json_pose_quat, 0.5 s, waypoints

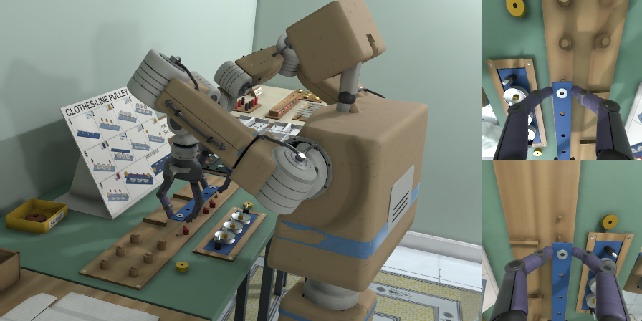R 404 -109 62, 1 0 -100, -98 -19 -1, 27, tips 0 -21 146, 0 23 147. L 363 106 64, 1 0 -100, 98 19 1, 27, tips 0 22 146, 0 -21 146. Base. Camera -325 1147 635, 44 -84 -32, -87 -49 9
{"right": {"position": [0.404, -0.109, 0.062], "rotation": [0.005, -0.770, 0.638, -0.003], "gripper": 0.027, "thumb": [0.000, -0.021, 0.146], "index": [0.000, 0.023, 0.147]}, "left": {"position": [0.363, 0.106, 0.064], "rotation": [0.004, 0.636, 0.772, 0.003], "gripper": 0.027, "thumb": [0.000, 0.022, 0.146], "index": [0.000, -0.021, 0.146]}, "base": [0.000, 0.000, 0.000]}

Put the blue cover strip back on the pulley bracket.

{"right": {"position": [0.314, -0.114, 0.061], "rotation": [0.001, -0.770, 0.638, 0.000], "gripper": 0.012, "thumb": [0.000, -0.012, 0.143], "index": [0.000, 0.010, 0.143]}, "left": {"position": [0.273, 0.101, 0.063], "rotation": [0.000, 0.635, 0.772, 0.001], "gripper": 0.013, "thumb": [0.000, 0.014, 0.143], "index": [0.000, -0.010, 0.143]}}
